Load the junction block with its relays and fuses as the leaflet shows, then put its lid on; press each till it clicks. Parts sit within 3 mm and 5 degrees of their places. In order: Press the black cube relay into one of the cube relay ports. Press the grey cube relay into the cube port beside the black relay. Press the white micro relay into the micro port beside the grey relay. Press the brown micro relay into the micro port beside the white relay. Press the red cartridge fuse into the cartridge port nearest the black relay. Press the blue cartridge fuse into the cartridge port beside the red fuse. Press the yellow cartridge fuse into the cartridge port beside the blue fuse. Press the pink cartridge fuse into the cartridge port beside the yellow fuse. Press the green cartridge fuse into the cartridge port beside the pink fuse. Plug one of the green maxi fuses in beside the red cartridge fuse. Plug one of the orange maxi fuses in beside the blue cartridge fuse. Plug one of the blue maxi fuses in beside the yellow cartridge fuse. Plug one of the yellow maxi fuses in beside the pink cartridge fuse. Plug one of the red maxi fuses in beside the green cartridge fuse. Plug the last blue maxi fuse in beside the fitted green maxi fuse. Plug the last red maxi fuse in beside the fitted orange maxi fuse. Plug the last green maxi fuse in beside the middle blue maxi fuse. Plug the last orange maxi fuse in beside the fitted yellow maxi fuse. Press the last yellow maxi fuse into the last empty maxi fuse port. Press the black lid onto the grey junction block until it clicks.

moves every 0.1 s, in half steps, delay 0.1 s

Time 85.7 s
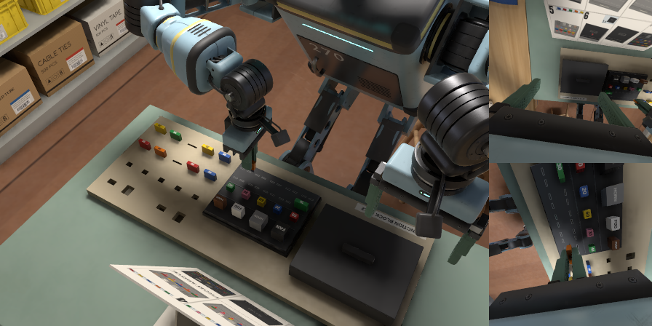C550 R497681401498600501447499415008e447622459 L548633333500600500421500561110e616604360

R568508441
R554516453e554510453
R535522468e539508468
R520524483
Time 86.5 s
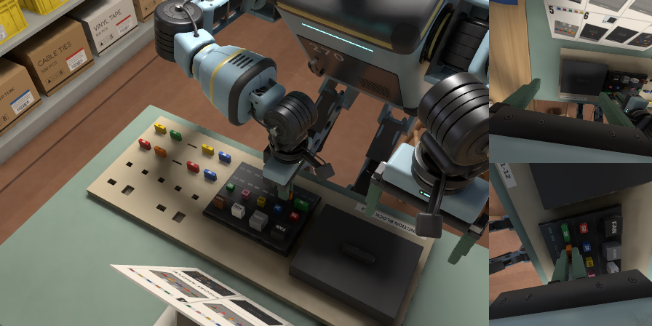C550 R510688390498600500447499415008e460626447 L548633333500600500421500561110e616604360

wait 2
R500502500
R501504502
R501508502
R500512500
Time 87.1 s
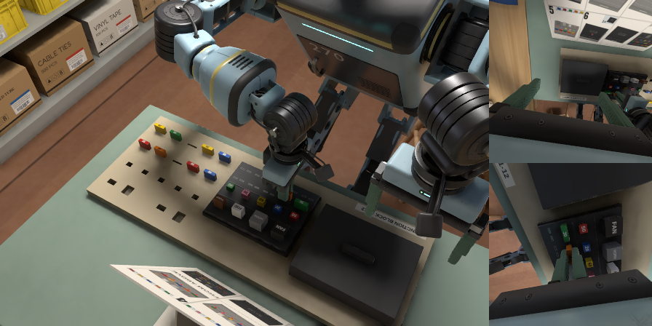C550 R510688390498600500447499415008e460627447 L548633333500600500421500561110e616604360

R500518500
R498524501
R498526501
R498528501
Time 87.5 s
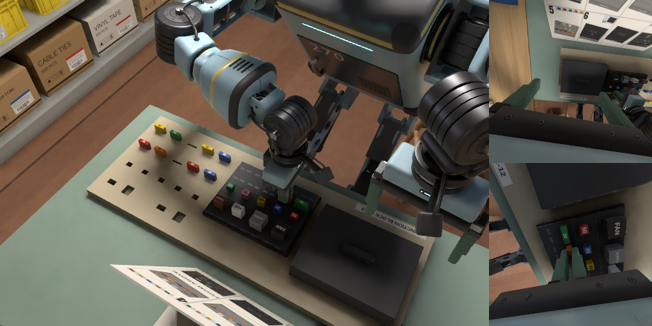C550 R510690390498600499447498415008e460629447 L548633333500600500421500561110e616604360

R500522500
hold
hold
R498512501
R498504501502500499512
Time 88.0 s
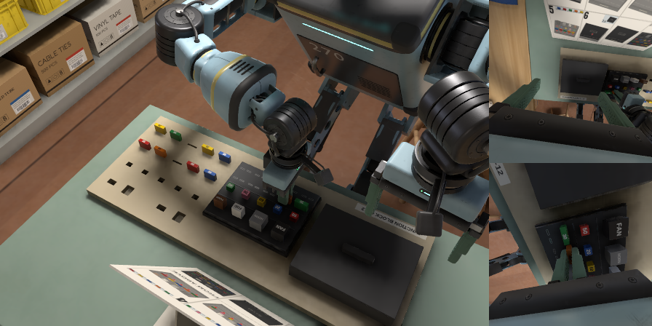C550 R510691390498600499447498415008e460629447 L548633333500600500421500561110e616604360

R498502501
R500500500
hold
R500496500
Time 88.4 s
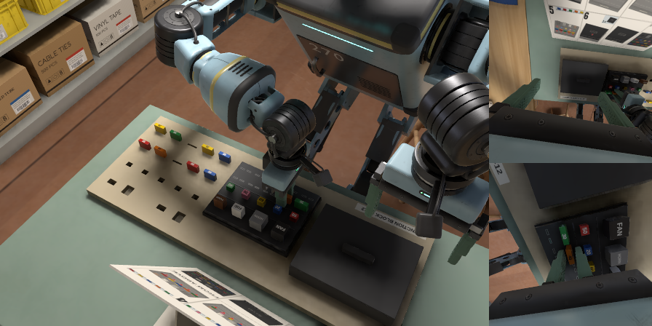C550 R510692390498600500447499415020e460629447 L548633333500600500421500561110e616604360

R500478500
R498462501e501474502
R491470505
R481490510498500501500
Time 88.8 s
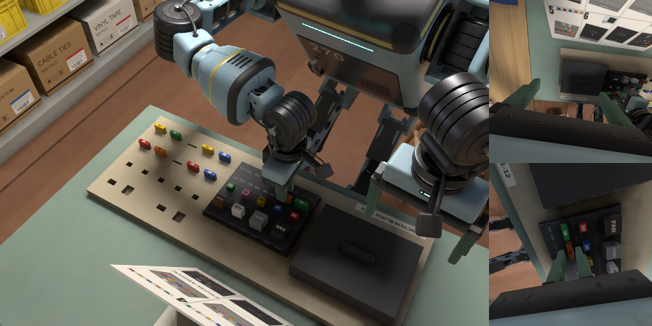C550 R509686390498600500447499415020e459625448 L548633333500600500421500561110e616604360

R460500519
R440500527
R420500538e439498555
R406500545e434494567
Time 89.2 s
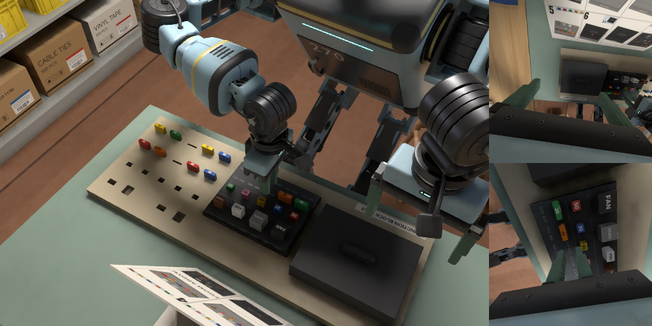C550 R497686396498600499447498415020e449625456 L548633333500600500421500561110e616604360

R401500548e436496572
R403500547502500499500e442504574
R417502540e456506562
R435508532e469504548
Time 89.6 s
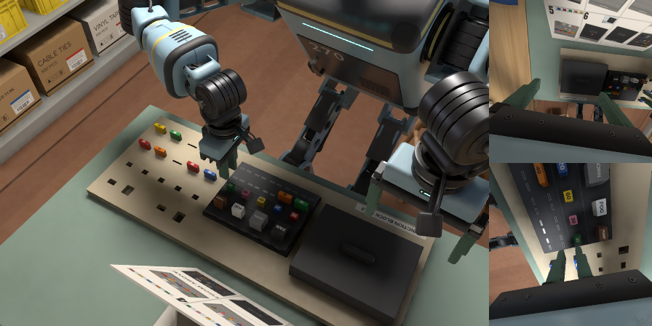C550 R476686406499600500447499415020e437626472 L548633333500600500421500561110e616604360

R457514521
R475518513
R489518506
R496514502
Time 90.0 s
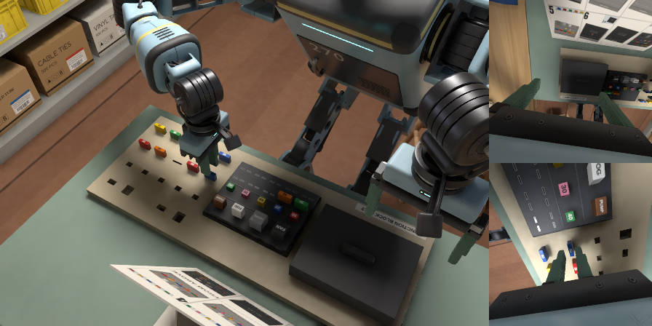C550 R470689410499600500447499415020e434627477 L548633333500600500421500561110e616604360

R500508500
R500504500
hold
hold
R500514500
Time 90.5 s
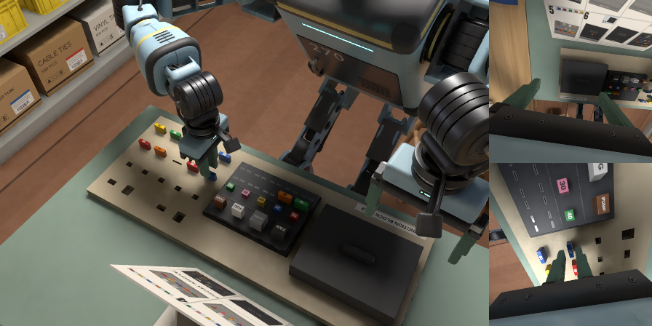C550 R470691410499600500447499415020e434628477 L548633333500600500421500561110e616604360

R500526500500498500494
R500526500
R502514499
R502506499
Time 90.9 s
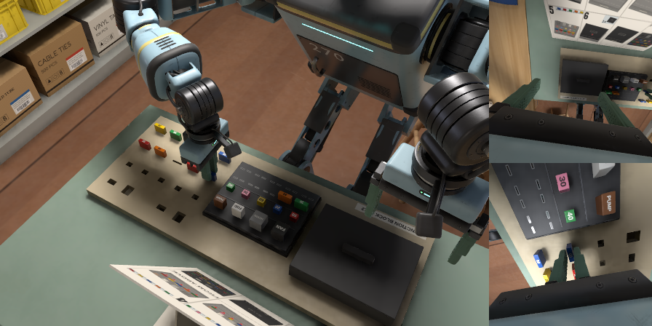C550 R470695410499600500448499414014e434630476 L548633333500600500421500561110e616604360

R500502500
hold
R500500500500500500486
R500500500
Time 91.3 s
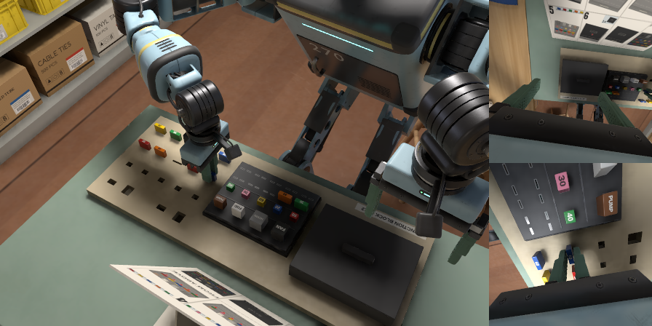C550 R470695410499600500448499415014e434630476 L548633333500600500421500561110e616604360

hold
hold
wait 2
R500490500
R500478500
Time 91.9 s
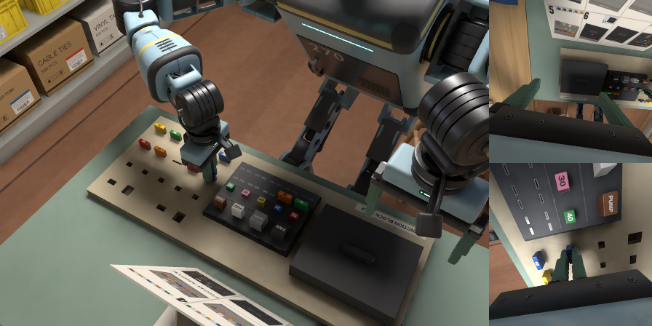C550 R470695410499600500448499414008e434630476 L548633333500600500421500561110e616604360

R500466500
R502460499
R510460497
R524464490e513474482
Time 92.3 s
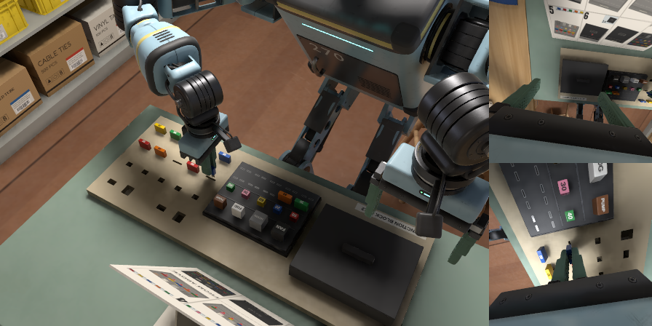C550 R470688409499600500448499415008e434627476 L548633333500600500421500561110e616604360

R543468479
R564476471
R586486461500502500500
R600498454e558494426
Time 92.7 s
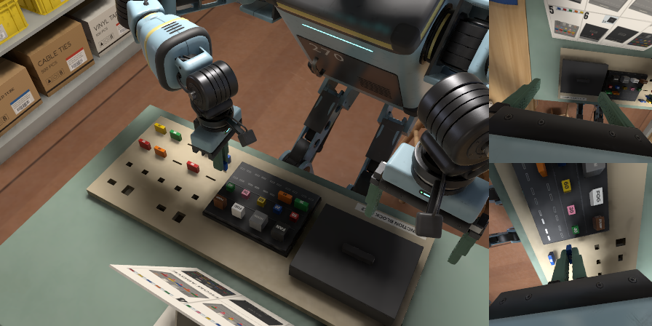C550 R481681404498600500448499415008e441623466 L548633333500600500421500561110e616604360

R591508458e557500433
R573516468e546506451
R548522479
R527520488
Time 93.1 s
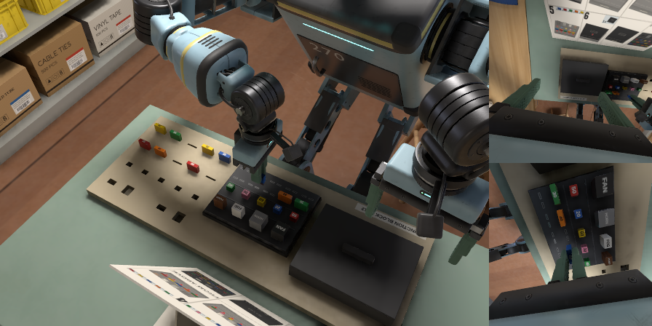C550 R500684396498600500447499415008e452624454 L548634333500600500421500561110e616604360

R511518494
R504516498
R500510500
hold
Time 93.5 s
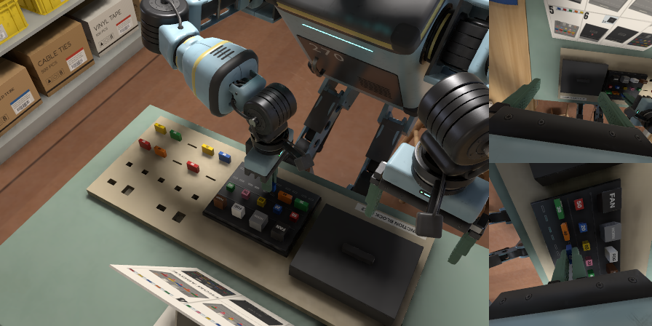C550 R502687395499600500447499415008e453626453 L548633333500600500421500561110e616604360

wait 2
R500502500
R500504500
R500508500
R500512500
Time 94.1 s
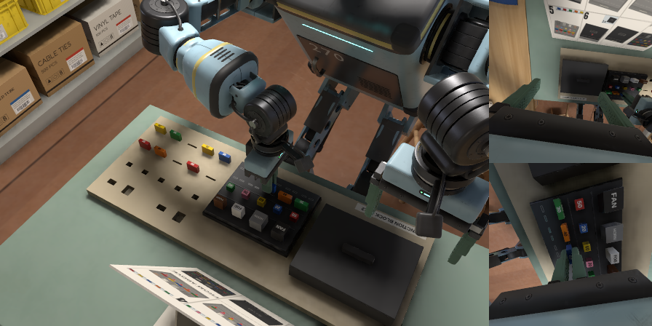C550 R502688395498600500447499415008e453626453 L548633333500600500421500561110e616604360

R500518500
R500524500
R500526500
R498528501
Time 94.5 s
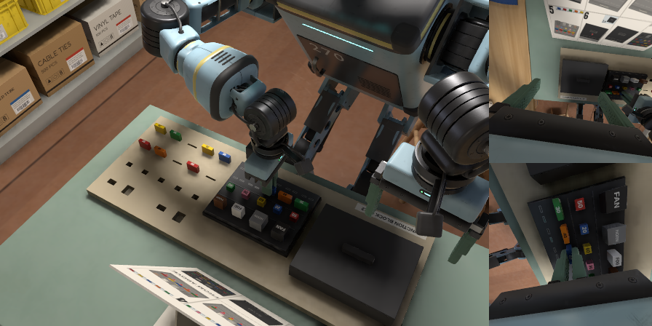C550 R502690395498600499447499415008e453628453 L548633333500600500421500561110e616604360

R498524501
hold
hold
R498512501
R498504501502500499512
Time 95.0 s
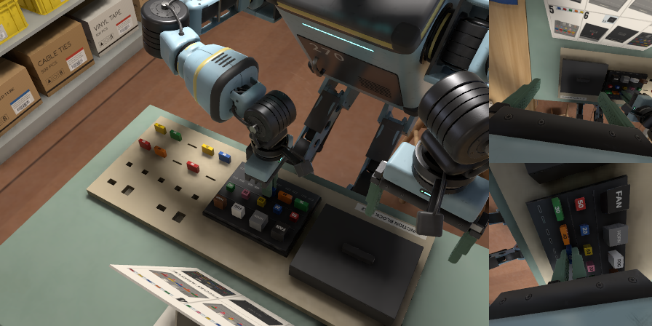C550 R502691395498600499447499415008e452628453 L548633333500600500421500561110e616604360

R498502501
R500500500
hold
R500496500
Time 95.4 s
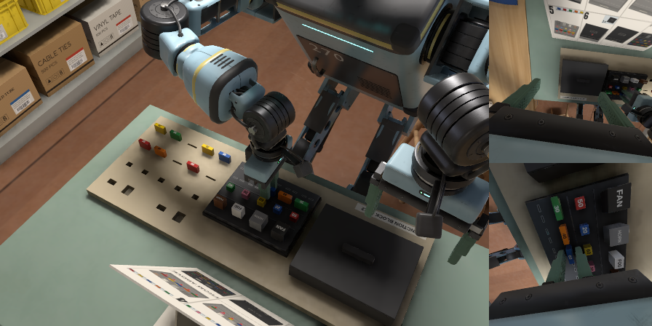C550 R502691395499600500447499415020e452629453 L548633333500600500421500561110e616604360

R500478500e501480502
R498462501
R493472508
R484490517498500501500
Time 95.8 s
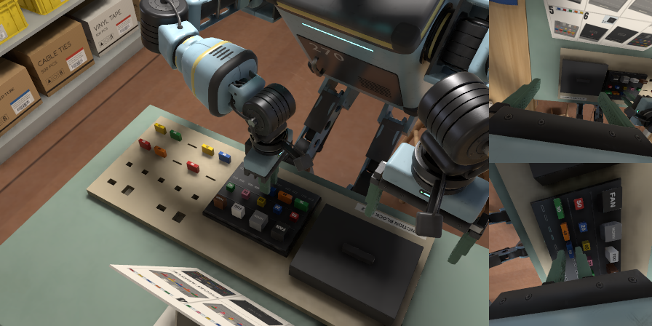C550 R501686396499600500447499415020e452625454 L548633333500600500421500561110e616604360

R467498531
R448500548
R431500566e440496570
R421500578502500499500e435496587
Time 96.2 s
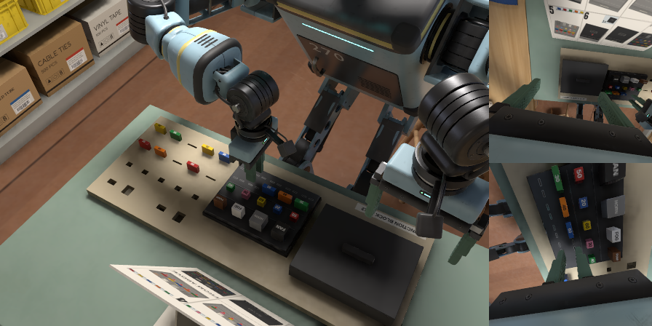C550 R491686406498600499447498415020e442624465 L548633333500600500421500561110e616604360

R417500583e438500596
R418502580503500501500e447504596
R428502570e460500587
R445506554
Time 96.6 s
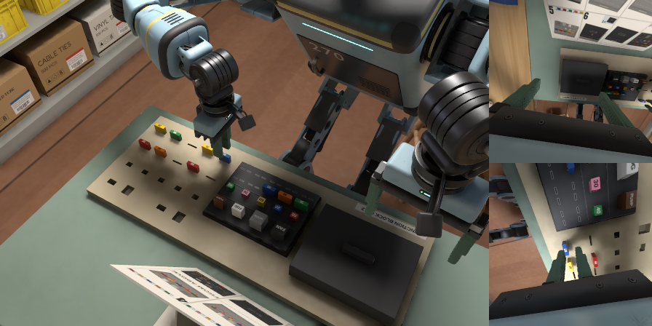C550 R474686423499600500447499415020e430625486 L548633333500600500421500561110e616604360

R464512535
R477520521
R489520508
R496516502
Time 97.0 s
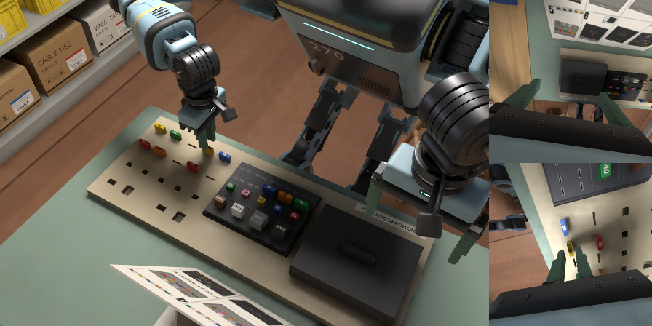C550 R468689428499600500447499415020e427627493 L548633333500600500421500561110e616604360

R500508500
hold
hold
R500514500
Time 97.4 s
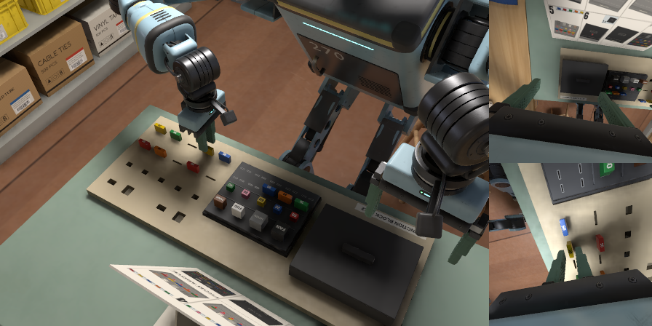C550 R468690428499600500447500415020e427627493 L548633333500600500421500561110e616604360

R500528500500498500494
R500526500
R500514500
R500506500
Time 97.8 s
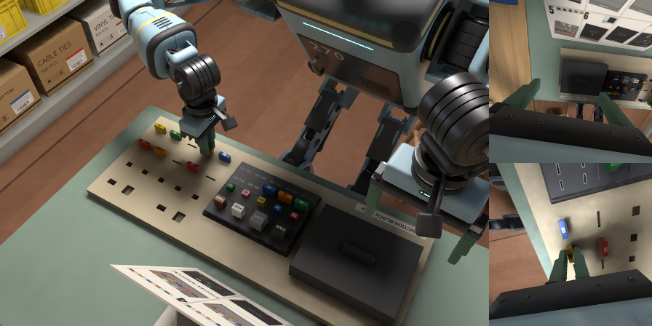C550 R468695428499600500448500414014e427630492 L548633333500600500421500561110e616604360

hold
hold
R500500500500500500486
hold
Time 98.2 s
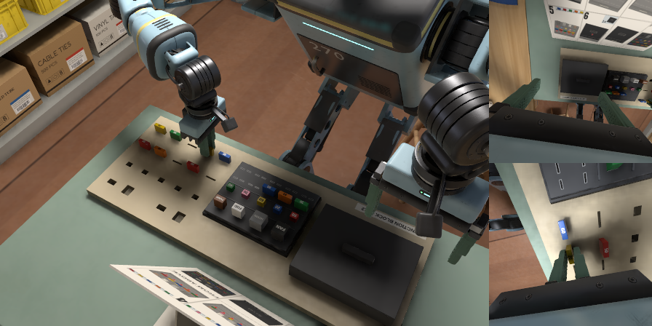C550 R468696428499600500448500414009e427630492 L548633333500600500421500561110e616604360

hold
hold
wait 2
R500488500
R500476500
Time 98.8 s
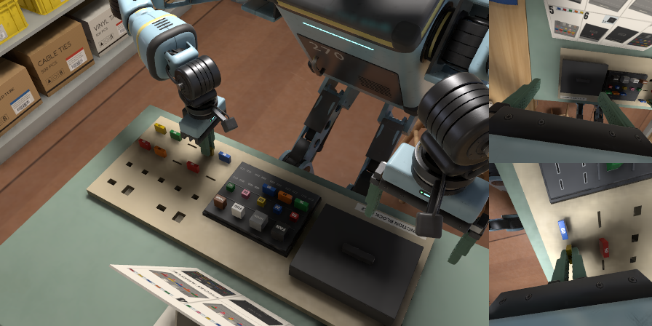C550 R468695428499600500448500414008e427630493 L548633333500600500421500561110e616604360

R500466500
R502462499e501474502
R506464494
R515466485
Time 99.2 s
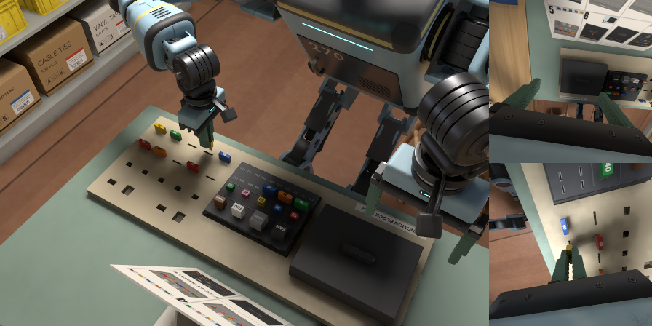C550 R468688428499600500448499415008e427626493 L548634333500600500421500561110e616604360

R525468471
R538474457
R551484443
R562494433e537490421
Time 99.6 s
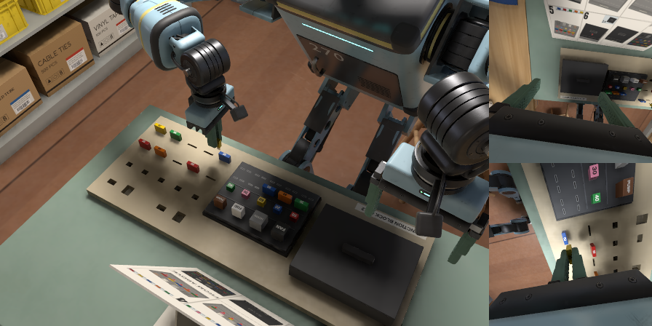C550 R476681419498600500448500415008e432622481 L548633333500600500421500561110e616604360

R564502430500502500500e545494419
R561502431e548498425
R553510442
R542518455
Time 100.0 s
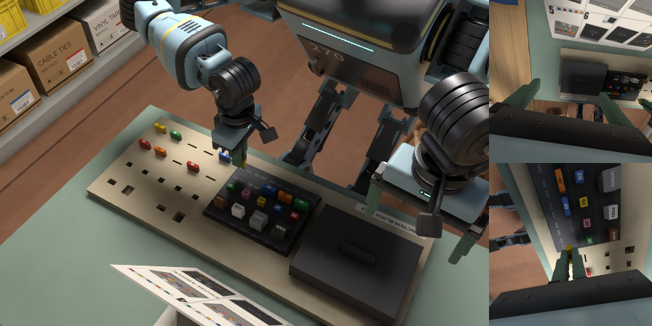C550 R490682404498600501447500415008e443622464 L548633333500600500421500561110e616604360

R527522470
R517520482
R508518494
R502514499
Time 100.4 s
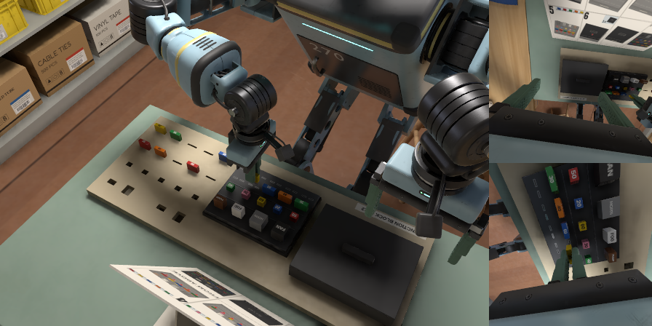C550 R494686400498600501447499415008e446625459 L548633333500600500421500561110e616604360

R500508500
hold
hold
R500502500
R500504500
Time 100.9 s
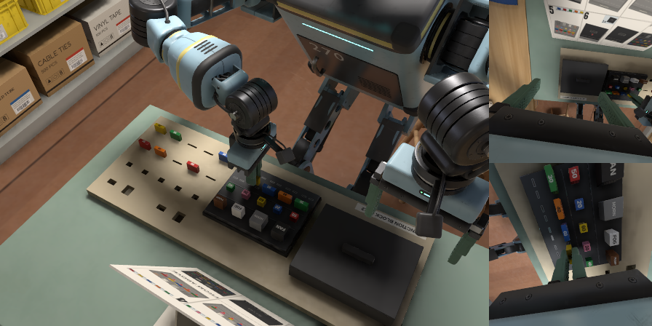C550 R494688400498600500447499415008e446626459 L548633333500600500421500561110e616604360

R500508500
R500512500
R500518500
R500524500
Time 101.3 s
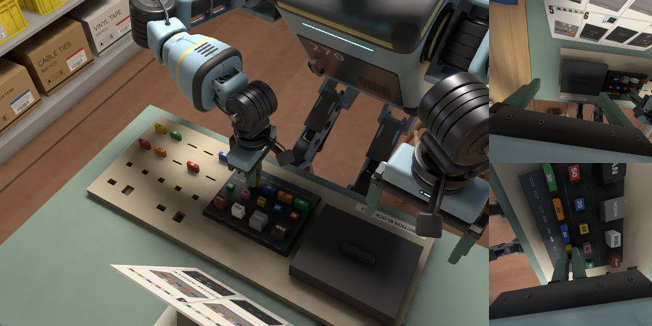C550 R494690400498600500447499415008e446627459 L548633333500600500421500561110e616604360

R500526500
R500528500
R500526500
hold
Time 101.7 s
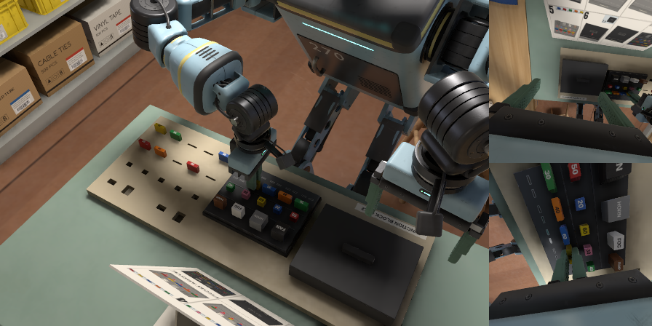C550 R494691400498600500447499415008e446628459 L548633333500600500421500561110e616604360

hold
R500512500e500498500
R500504500502500499512
R500502500
hold
